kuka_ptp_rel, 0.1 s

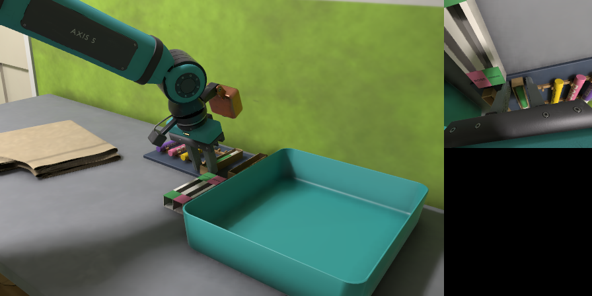R joints 23 3 115 11 44 -29, 674 -229 807, 34 -1 -94, 1 100 0, 32. Camera 3 -763 1197, 75 55 -37, 60 -80 2

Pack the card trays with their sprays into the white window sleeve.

PTP_REL {A1 -0.04, A2 -0.02, A3 0.01, A4 -0.11, A5 -0.01, A6 0.35}
GRIP(19.0)
